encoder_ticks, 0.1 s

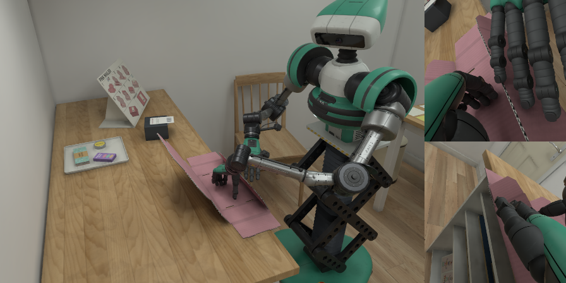R joints 13 34 -33 125 47 -62 -17, 377 -17 867, 10 17 -98, 45 87 20, 29, tips 55 104 74, 27 143 97, 4 153 102, -16 145 98, -41 125 81. L joints 49 24 -45 83 73 -76 -51, 506 34 867, 2 -1 -100, -5 100 -1, 76, tips 14 -1 124, 21 -93 126, 5 -90 125, -13 -93 122, -28 -93 108. Torso joints 280. Base. Camera 908 962 1605, -30 -83 -47, -93 36 -2
2201,2432,1668,3467,2588,1343,1857,29,55,104,74,27,143,97,4,153,102,-16,145,98,-41,125,81,2604,2320,1534,2989,2882,1182,1467,76,14,-1,124,21,-93,126,5,-90,125,-13,-93,122,-28,-93,108,280,0,0,2048

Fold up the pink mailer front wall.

2207,2426,1666,3457,2589,1335,1863,29,55,104,74,26,143,97,4,153,102,-18,146,97,-40,122,86,2599,2314,1528,2974,2876,1189,1465,73,20,-7,125,21,-93,125,3,-98,126,-13,-93,122,-28,-94,107,280,0,0,2048
